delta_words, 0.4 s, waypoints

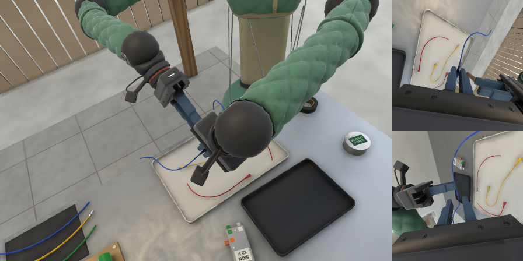R -75 467 408, 53 58 -62, -40 81 43, 23. L -54 498 344, -37 83 42, -55 -56 62, 9. Camera 671, -12 77 62, 99 15 0

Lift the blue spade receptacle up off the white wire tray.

R right 13 down 12 near 15 tipaway 0 L up 3 tipaway 1 close 9
